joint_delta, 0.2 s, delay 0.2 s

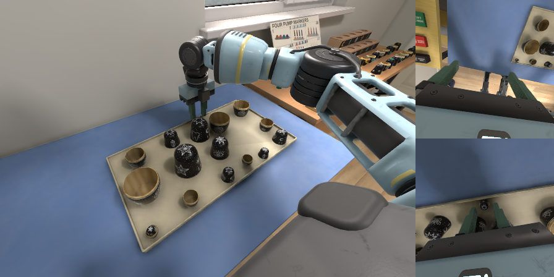R joints 133 36 -92 68 92 -90 26, 672 -285 39, 0 0 -100, 10 -99 0, 36. L joints 165 44 -81 102 -56 115 -112, 445 221 325, 0 0 -100, 0 -100 0, 110. Torso joints 176. Base. Head -34 45. Camera 255 -45 396, 59 -39 -71, -56 -83 0

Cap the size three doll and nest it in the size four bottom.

R490501482503501525515500 L499500500500500500500500
